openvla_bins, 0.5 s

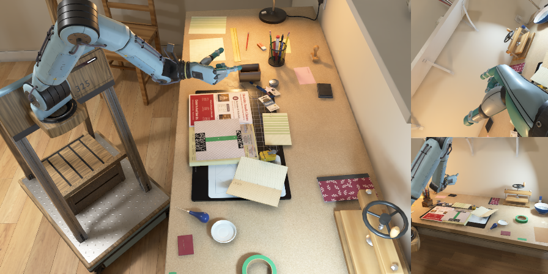R 81 -265 1300, 85 -47 23, 51 66 -55, 66, tips 15 -9 124, 15 101 125, 6 43 74, -10 40 66, -21 39 60. Camera 1152, -5 -68 -73

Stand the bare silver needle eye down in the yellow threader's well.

104 211 118 156 129 211 99 128 141 118 128 114 117 128 128 128 128 128 128 128 128 128
